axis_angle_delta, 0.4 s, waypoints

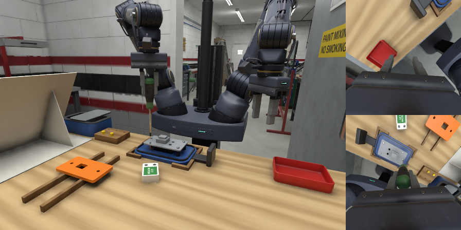R 429 -58 1096, 0 -2 -100, 54 -84 1, 29. L 367 292 1033, 0 0 -100, -77 -64 0, 52. Base. Camera 982 274 1198, -88 -39 -28, -41 91 1

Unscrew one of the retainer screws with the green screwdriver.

right position: 0.0 0.0 -0.8; rotation: 0.00 -0.01 -1.00 14.0; gripper: 0.0
left position: 0.0 0.0 0.0
base: 0.0 0.0 0.0
